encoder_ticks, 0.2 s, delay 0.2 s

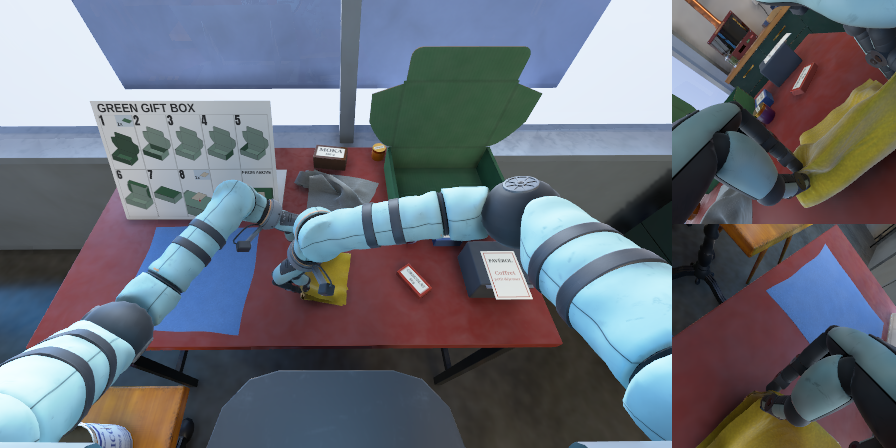R joints 71 17 -91 87 85 -55 11, 348 81 860, 0 -23 -97, 0 97 -23, 0, tips 12 25 104, 15 37 103, 5 38 53. L joints 32 20 -27 73 101 -83 -47, 460 61 862, 1 -24 -97, -1 97 -24, 2, tips 13 -22 104, 16 -34 102, 6 -38 53. Torso joints 343. Base. Head 0 52. Camera 88 1 1464, 58 0 -81, 0 -100 0
2852,2244,1013,3033,3019,1427,2175,0,12,25,104,15,37,103,5,38,53,2414,2276,1745,2882,3201,1105,1516,2,13,-22,104,16,-34,102,6,-38,53,343,0,0,2048,2047,2640

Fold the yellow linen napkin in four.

2856,2134,997,2897,3051,1392,2161,0,14,35,101,17,29,101,5,38,53,2391,2279,1788,2807,3271,1092,1397,0,13,-30,102,17,-29,100,6,-38,52,343,0,0,2048,2047,2641
